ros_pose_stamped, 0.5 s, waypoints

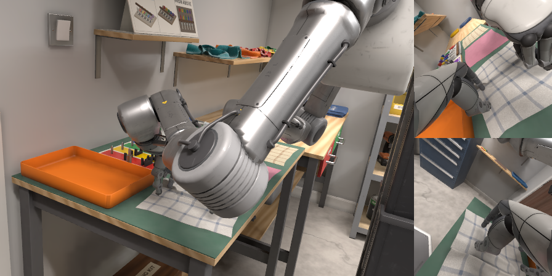R 292 171 35, 0 2 -100, 0 100 2, 23, tips 14 23 134, 16 78 135, 7 47 80, -11 44 71. L 442 177 37, 0 -1 -100, 1 100 -1, 19, tips 15 -26 134, 16 -75 135, 6 -47 80, -11 -44 71. Base. Camera 12 886 434, 40 -87 -29, -89 -45 11
right_pose: {position: {x: 0.2919, y: 0.1712, z: 0.0350}, orientation: {x: 0.002, y: 1.000, z: 0.008, w: 0.001}}
right_gripper: {position: 0.0228}
right_thumb: {thumb_x: 0.0141, thumb_y: 0.0235, thumb_z: 0.1340}
right_index: {index_x: 0.0164, index_y: 0.0782, index_z: 0.1352}
right_middle: {middle_x: 0.0071, middle_y: 0.0467, middle_z: 0.0804}
right_ring: {ring_x: -0.0107, ring_y: 0.0436, ring_z: 0.0712}
left_pose: {position: {x: 0.4417, y: 0.1771, z: 0.0370}, orientation: {x: 0.003, y: 1.000, z: -0.005, w: 0.001}}
left_gripper: {position: 0.0186}
left_thumb: {thumb_x: 0.0146, thumb_y: -0.0263, thumb_z: 0.1339}
left_index: {index_x: 0.0160, index_y: -0.0753, index_z: 0.1355}
left_middle: {middle_x: 0.0064, middle_y: -0.0469, middle_z: 0.0803}
left_ring: {ring_x: -0.0107, ring_y: -0.0435, ring_z: 0.0715}
base: {forward: 0.0000, left: 0.0000, turn_left: 0.000}

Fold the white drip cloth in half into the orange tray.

right_pose: {position: {x: 0.2919, y: 0.1368, z: 0.0322}, orientation: {x: 0.002, y: 1.000, z: 0.002, w: 0.002}}
right_gripper: {position: 0.0298}
right_thumb: {thumb_x: 0.0138, thumb_y: 0.0173, thumb_z: 0.1340}
right_index: {index_x: 0.0163, index_y: 0.0837, index_z: 0.1352}
right_middle: {middle_x: 0.0070, middle_y: 0.0466, middle_z: 0.0804}
right_ring: {ring_x: -0.0108, ring_y: 0.0430, ring_z: 0.0710}
left_pose: {position: {x: 0.4414, y: 0.1442, z: 0.0345}, orientation: {x: -0.001, y: 1.000, z: -0.005, w: 0.002}}
left_gripper: {position: 0.0247}
left_thumb: {thumb_x: 0.0143, thumb_y: -0.0213, thumb_z: 0.1339}
left_index: {index_x: 0.0163, index_y: -0.0803, index_z: 0.1355}
left_middle: {middle_x: 0.0062, middle_y: -0.0468, middle_z: 0.0802}
left_ring: {ring_x: -0.0107, ring_y: -0.0435, ring_z: 0.0702}
base: {forward: 0.0002, left: 0.0003, turn_left: 0.000}
